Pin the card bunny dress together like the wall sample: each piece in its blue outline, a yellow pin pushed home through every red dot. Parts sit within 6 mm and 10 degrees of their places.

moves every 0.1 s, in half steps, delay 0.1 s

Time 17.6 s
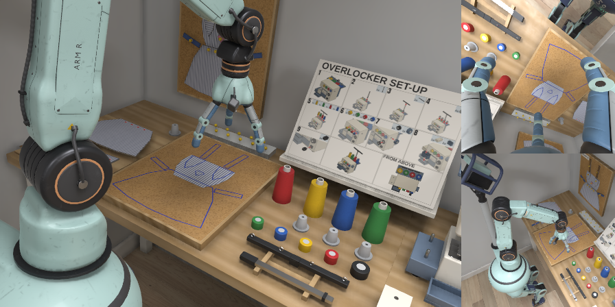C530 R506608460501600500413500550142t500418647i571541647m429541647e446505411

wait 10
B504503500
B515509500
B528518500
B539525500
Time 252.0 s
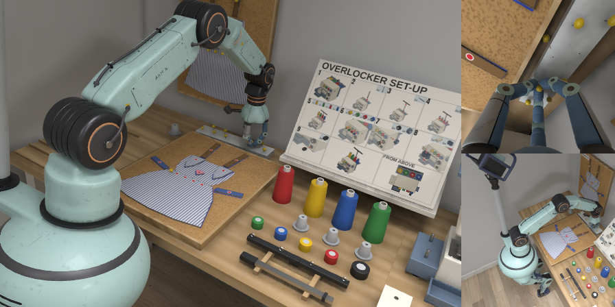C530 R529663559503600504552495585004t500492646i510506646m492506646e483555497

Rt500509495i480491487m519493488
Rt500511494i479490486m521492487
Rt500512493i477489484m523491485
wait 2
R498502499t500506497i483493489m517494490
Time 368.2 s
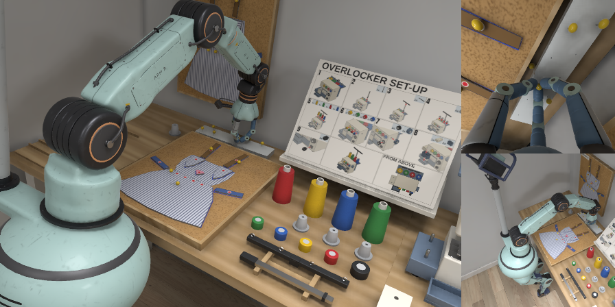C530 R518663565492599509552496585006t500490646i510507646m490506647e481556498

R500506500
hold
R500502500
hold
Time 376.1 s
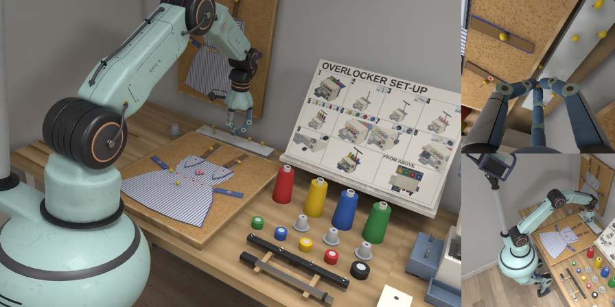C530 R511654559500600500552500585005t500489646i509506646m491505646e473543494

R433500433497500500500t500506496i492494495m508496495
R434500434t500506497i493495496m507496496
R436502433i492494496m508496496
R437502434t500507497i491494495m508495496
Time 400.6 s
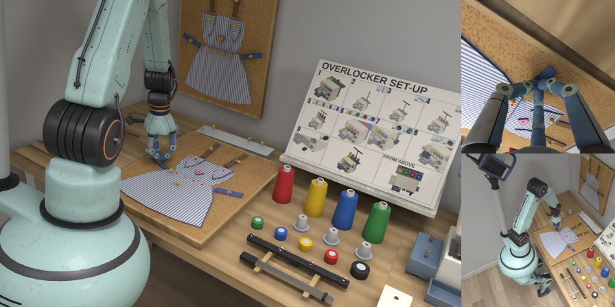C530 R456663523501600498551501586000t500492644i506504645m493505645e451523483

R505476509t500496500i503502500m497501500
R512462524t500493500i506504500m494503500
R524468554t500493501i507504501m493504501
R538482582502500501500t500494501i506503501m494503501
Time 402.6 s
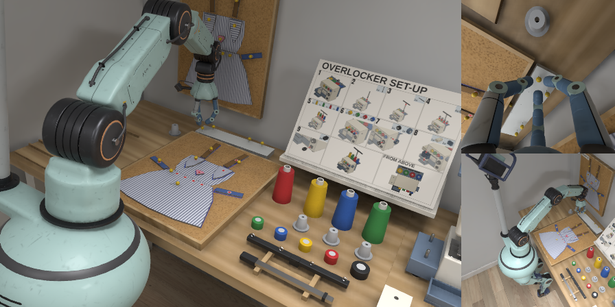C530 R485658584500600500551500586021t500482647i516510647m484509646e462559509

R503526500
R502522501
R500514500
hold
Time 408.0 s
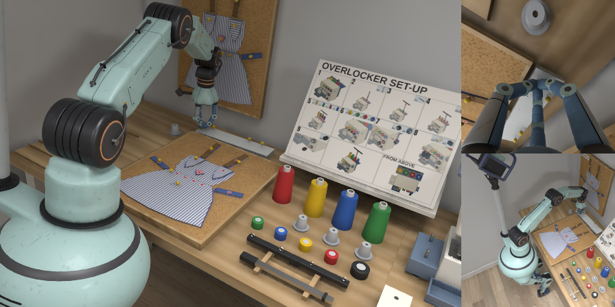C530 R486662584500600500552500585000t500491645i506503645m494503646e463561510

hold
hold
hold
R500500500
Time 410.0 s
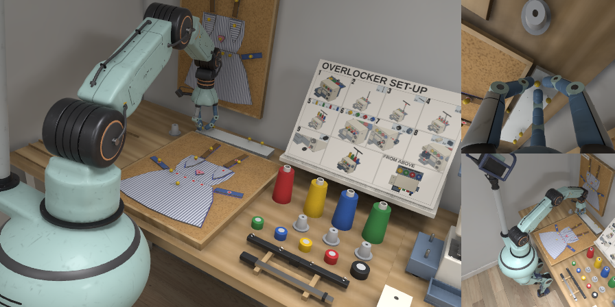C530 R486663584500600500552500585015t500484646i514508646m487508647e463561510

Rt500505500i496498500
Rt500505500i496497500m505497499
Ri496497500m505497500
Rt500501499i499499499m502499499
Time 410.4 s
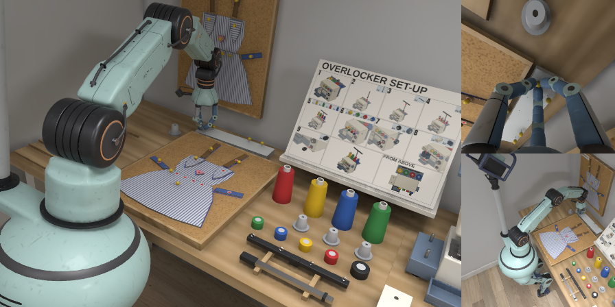C530 R486663584500600500552500585006t500489647i510506647m491505647e463561510

Rt500504497i495497496m506497496
Rt500507496i491495494m509495494
Rt500506497i492496495m507496495
Ri493496496
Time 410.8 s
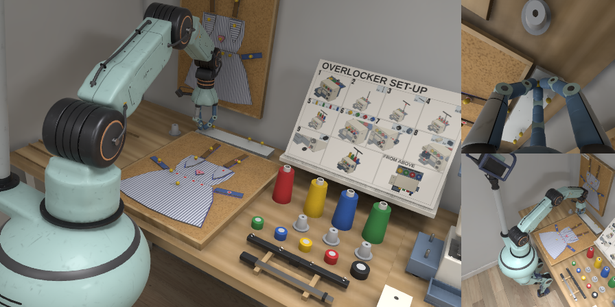C530 R486663584500600500552500585004t500490646i510506646m492504646e463561510

hold
hold
Rt500502499i497498498m503498498
Rt500500501i499500500m500500501
Rt500498500i502501500m498501500
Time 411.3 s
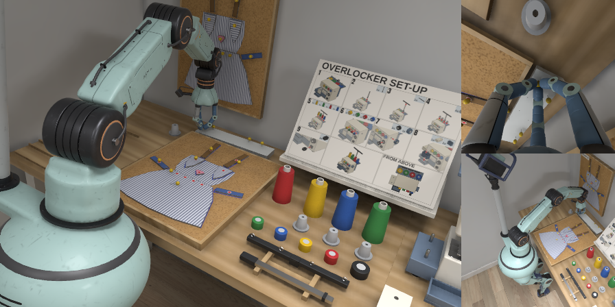C530 R486663584500600500552500585005t500489646i510506646m492505646e463561510

Rt500496500i504502500m496502500
hold
Ri502501500m496502500
Rt500498500m497502500
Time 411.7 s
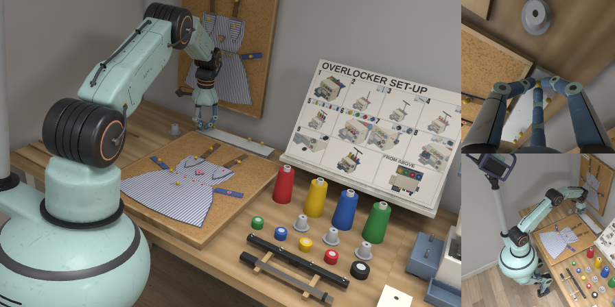C530 R486663584500600500552500585013t500485646i513508646m489506646e463561510

hold
R499502502i501500500
hold
R499502502
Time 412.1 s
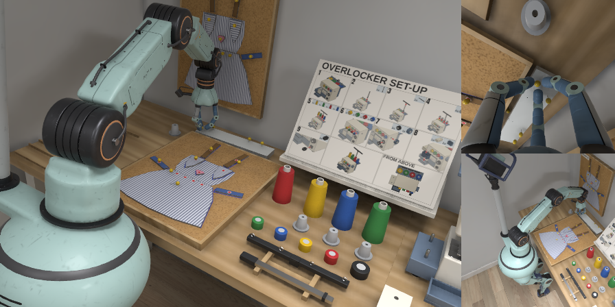C530 R485663585500600500552500585016t500484646i514508646m486508646e463562510

hold
Rt500505500i497498500m504498500
hold
hold
Rt500505500i496498500m504498500
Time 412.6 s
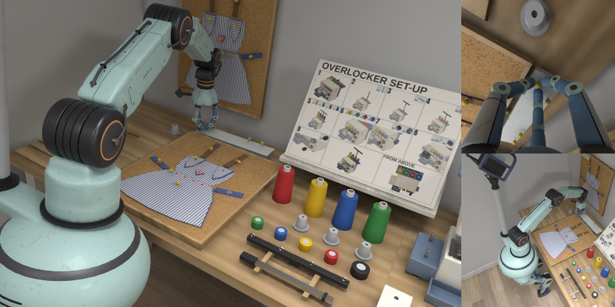C530 R485663585500600500552500585010t500488646i512507646m489507646e463562510

Rt500503500m504498500
Rt500501500i500501500m500499500
Rt500503497i496498497m504497497
Rt500507496i492495495m508495495
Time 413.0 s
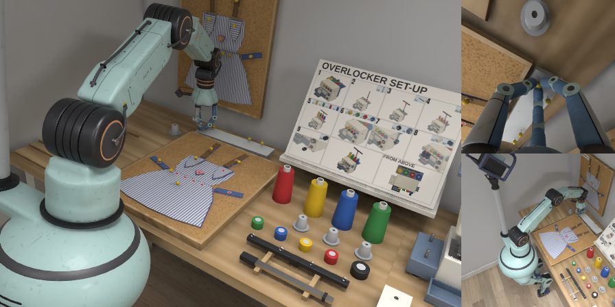C530 R485663585500600500552500585008t500489647i511507647m490506647e463562510

Rt500506497i493495496m508496496
Ri494496497
Rm507497496
hold
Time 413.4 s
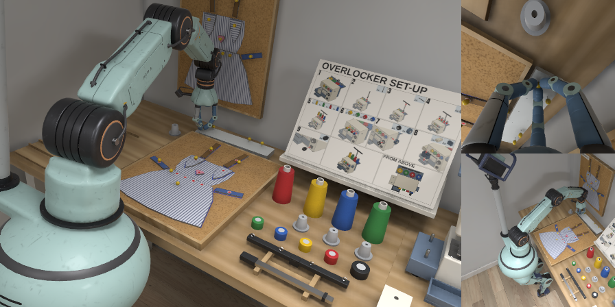C530 R485663585500600500552500585005t500490646i510506646m491505646e463562510

Ri493496497m507496496
hold
Rt500506497i493496496
hold
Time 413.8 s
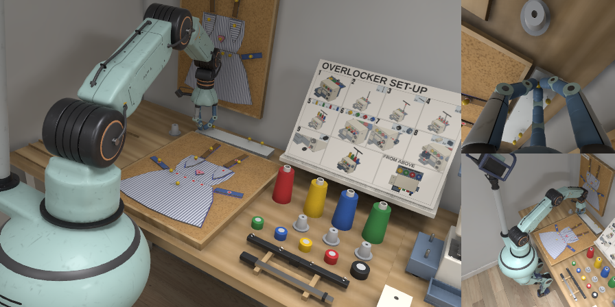C530 R485663585500600500552500585005t500490646i510506646m491505646e463562510

Ri493496496m508496496
Rt500503499i496498498m504498498
Rt500499500i500500501m501500500
Rt500498500i502501500m498501500
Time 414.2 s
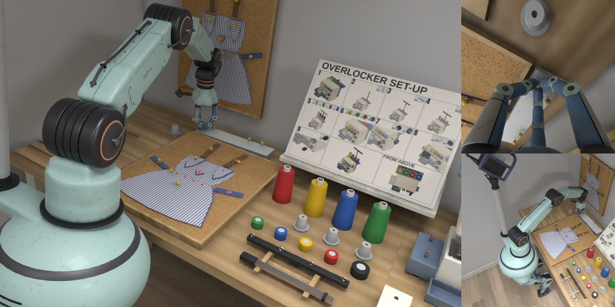C530 R485663585500600500552500585006t500490646i510506646m491505646e463562510

Rt500496500i504502500m496502500
Rt500496500
hold
Rt500498500i501501500m498501500
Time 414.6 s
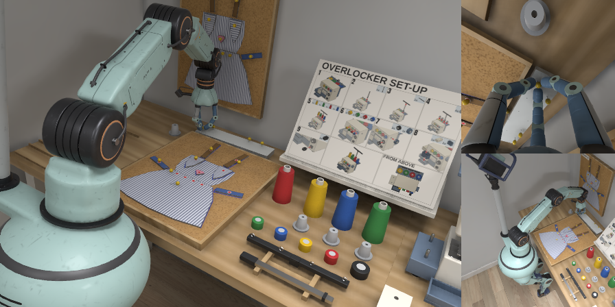C530 R485663585500600500552500585014t500486647i514507646m487507646e463562510

Rm499501500
Rt500499500
hold
R500498500
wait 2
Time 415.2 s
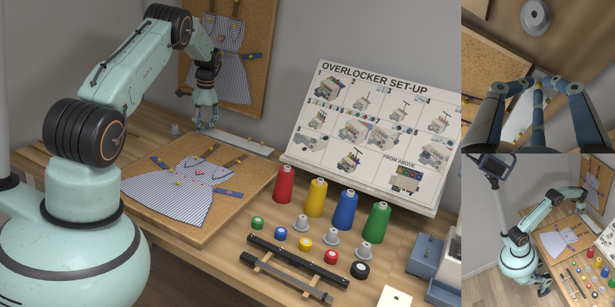C530 R485663585500600500552500585016t500484647i514508646m486508646e463562510

hold
Rt500505500i496498500m504498500
hold
Rt500505500m504498500
Rt500505500i496498500m504498500
Rt500505500i496498500m504497500
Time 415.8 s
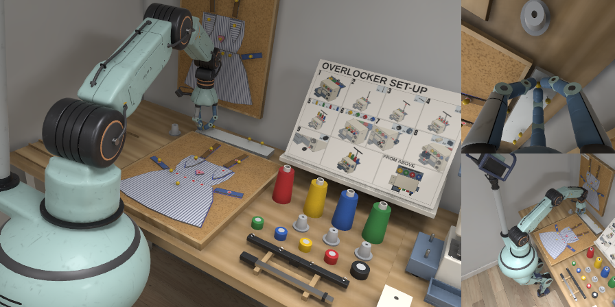C530 R485663585500600500552500585008t500489647i511506646m489506647e463562510

Rt500501499i499499499m502499499
Rt500504497i495497496m506497496
Rt500507495i491494494m510494493
Rt500508496i490494494
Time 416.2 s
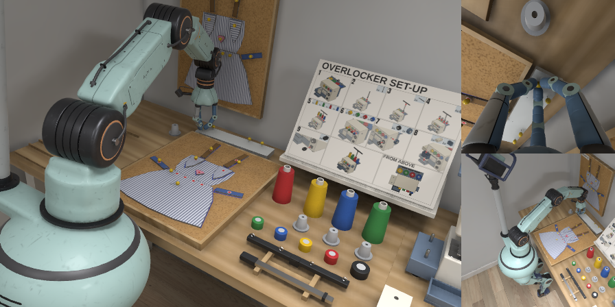C530 R485663585500600500552500585006t500490646i510506646m491505646e463562510

hold
hold
hold
R500498500i491495495
R500494500
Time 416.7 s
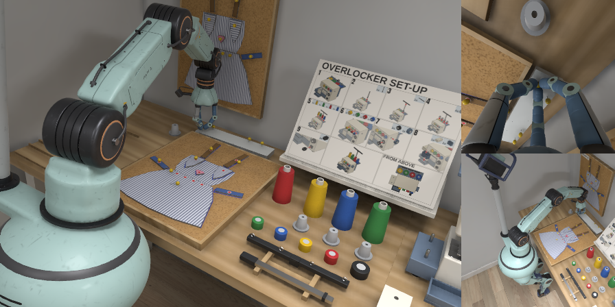C530 R485663585500600500552500585004t500490646i510505646m491505646e463562510

R500486500
R500482500
R500478500i492496495m508496495
R500476500t500506497
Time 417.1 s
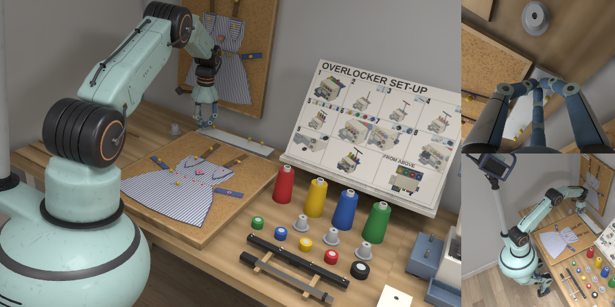C530 R485660585500600500552500585004t500491646i510505646m491505646e462560510

R500480500i492496496
R500488500
hold
hold
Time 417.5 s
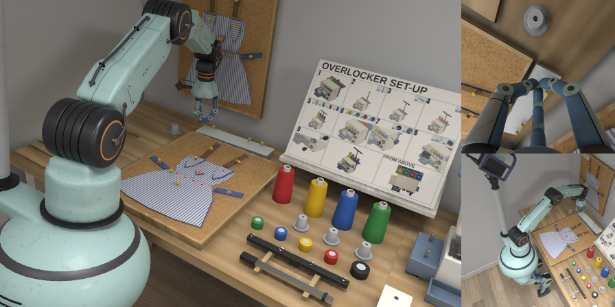C530 R485656585500600500552500585005t500491646i510506646m491505646e462558509

hold
R500492480
R502484458
R501484433503500500500
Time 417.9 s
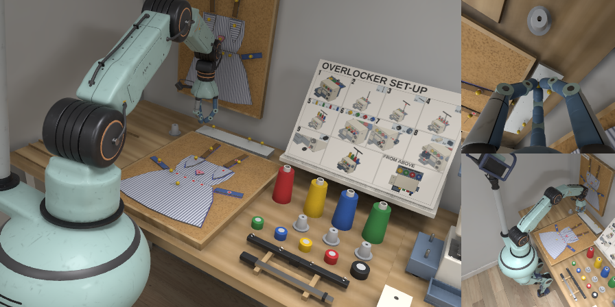C530 R486655580500600500552500585005t500491646i510506646m491505646e462553506

R503494414
R503498404
R503500401
R503500401500500500500
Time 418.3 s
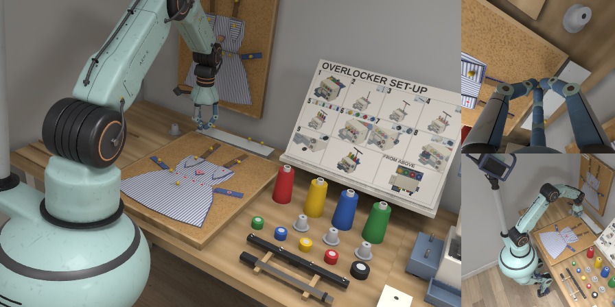C530 R486654561500600501552499585005t500491646i510506646m491505646e462538495

R502502403502500501500
R503502404
R503500404
R502500403499500502500
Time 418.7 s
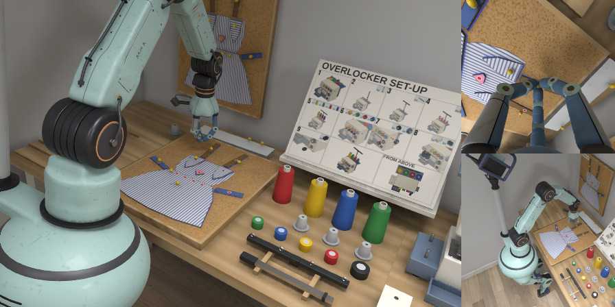C530 R487654539500600503552498585005t500491646i510506646m491505646e463527484

R502502403
R502502406500500500500
R503500411
R504500430500500500500
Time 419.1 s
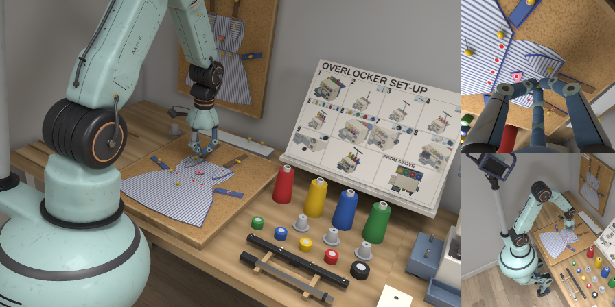C530 R488655519499600504552497585005t500491646i510506646m491505646e462520474

R502500451
R500500474
hold
hold
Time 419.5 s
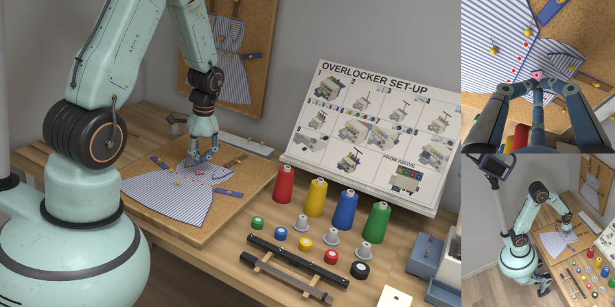C530 R488655512499600504552497585005t500491646i510506646m491505646e462518471

hold
R503508500
R503514500499500502500
R503516500
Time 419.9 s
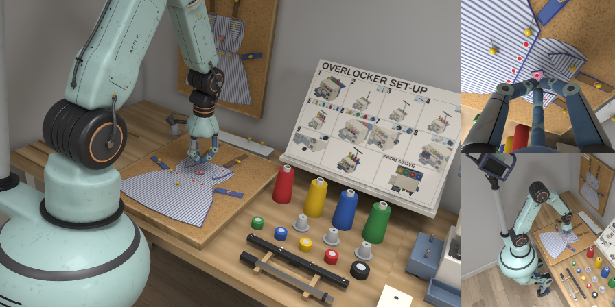C530 R488656512499600503552498585005t500491646i510506646m491505646e463520472

R500514500
R500510500
hold
R500502500
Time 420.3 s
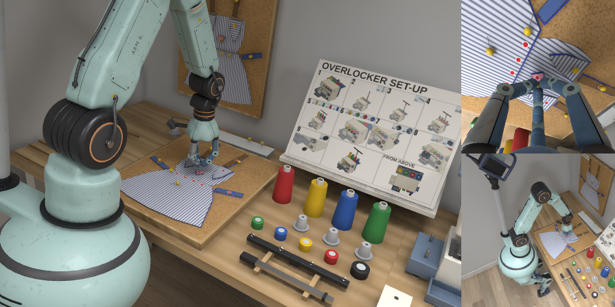C530 R488658512499600503552498585005t500491646i510506646m491505646e464521474

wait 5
R500502500
hold
R500502500
R500502500i491496495m508496496
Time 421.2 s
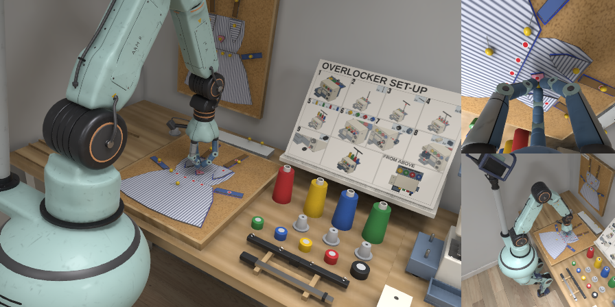C530 R488659512499600503552498585005t500491646i510506646m491505646e464521474

R500502500
R500500500
hold
hold
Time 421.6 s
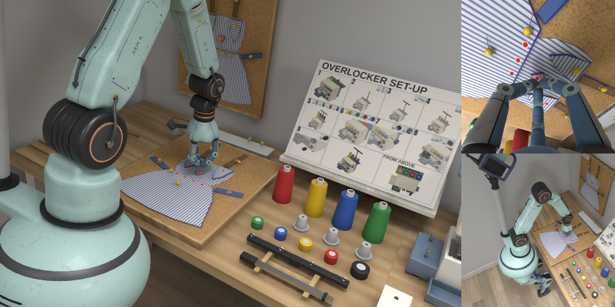C530 R488659512499600503552498585005t500491646i509506646m491505646e464521474

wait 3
Rt500509495i489494493m512494493
Rt500517490i479488485m521489485
Rt500524483i471483475m530483475
Rm530483474
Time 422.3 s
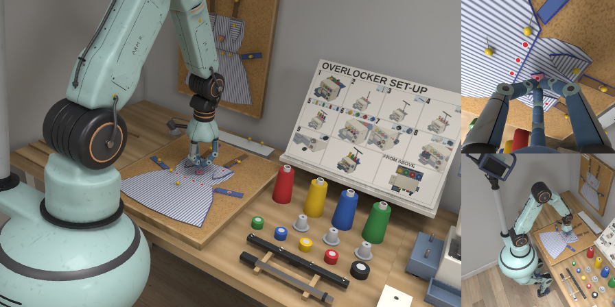C530 R488659512499600503552498585003t500492645i509505645m491505646e464521474

Rt500520486i475485478m527485477
Ri475484478m526485477
Ri474484477m527484476
Rt500520486
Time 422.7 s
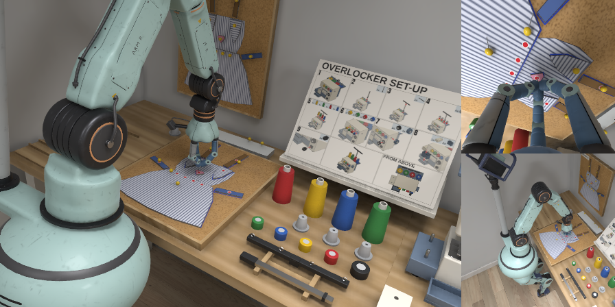C530 R488659512499600503552498585000t500495644i506505644m494504644e464521474

hold
hold
R500504497i474483476
R500506497
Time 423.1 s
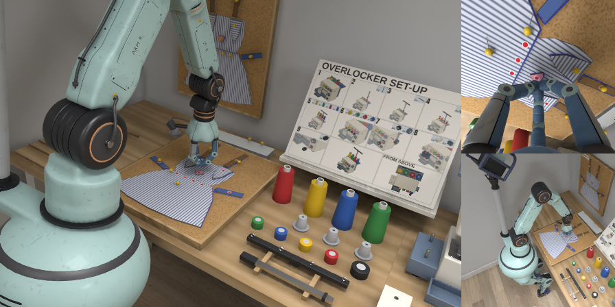C530 R488659512499600503552498585000t500495644i506505644m494504645e464521474

R500506497
R500506500
hold
Rt500517488i476484478m524484477
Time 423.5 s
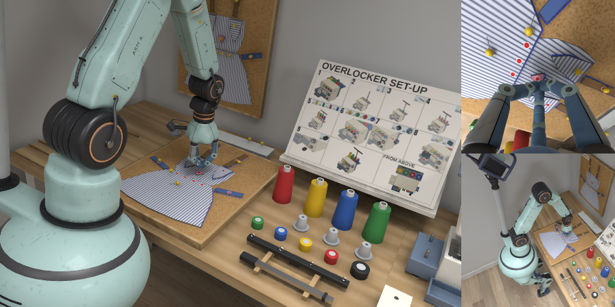C530 R488660511499600503552498585000t500496643i505505644m496505644e465521474

Rt500517489i477483479m523484479
Rt500518488i476482477m522485479
Rt500519487i475481476m522484478
Ri475480475m524484477
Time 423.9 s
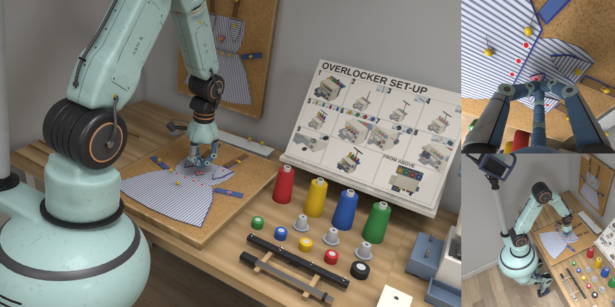C530 R488660512499600503552498585000t500495643i505507645m497504644e465521474

hold
R500500500
Ri474480475
R500500500
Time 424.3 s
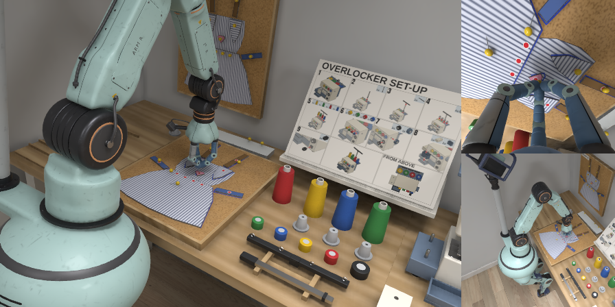C530 R488660512499600503552498585000t500494644i506508645m496504644e465521474

R500498500i473480474
R500496500
R502490501t500519487i474481476m523485479
R502480504498500499500t500510493i485487486m513491488
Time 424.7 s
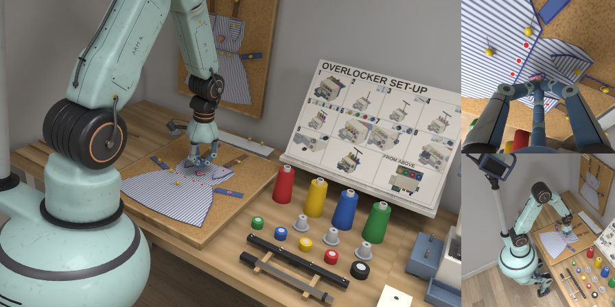C530 R488659512499600503552498585000t500494644i506508646m496504644e464521474

R502474507497500498500t500495500i501497497m496500499
R502474507496500499500t500488503i509502501m488505503
R501478506496500499500i510503502m489506503
R502488504
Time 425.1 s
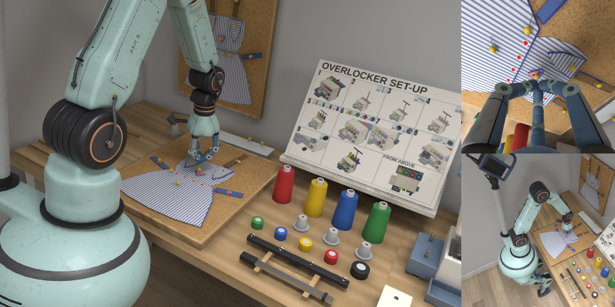C530 R489654513500600501552500585008t500487645i510507645m490505645e462519471

hold
Rt500499500
hold
hold
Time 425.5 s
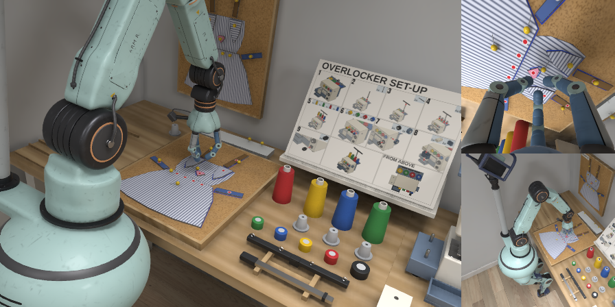C530 R489653513500600500552500585020t500482647i516509646m484509646e462519471

hold
R504482505
R511466516
R527472541
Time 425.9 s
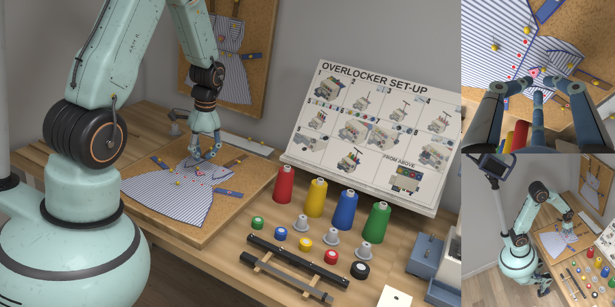C530 R489650514500600500552500585020t500482647i516509646m484509646e461518470

R544488564501500498500
R553504579
R555514580503500500500
R556518581504500498500
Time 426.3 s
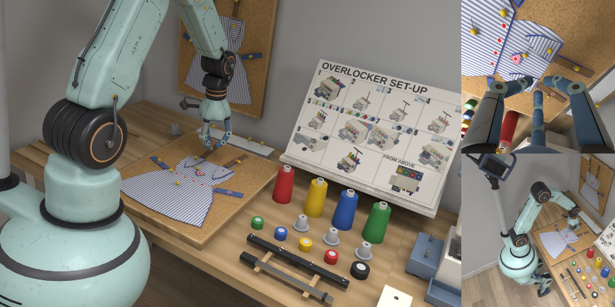C530 R499648528500600500552500585020t500482647i516509646m484509646e467525478

R555516580
R555516580
R556518581504500498500
R556518581
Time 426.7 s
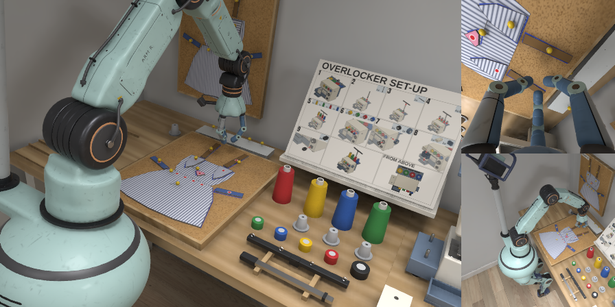C530 R511652546501600502552498585020t500482647i516509646m484509646e474537489

R555518580504500498500
R553518579
R551518575502500497500
R540514559502500497500
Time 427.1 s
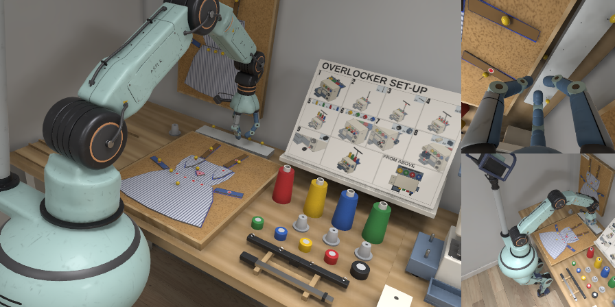C530 R523656563501600503552497585020t500482647i516509646m484509646e480554498

R528508542
R514502521
hold
R500500500
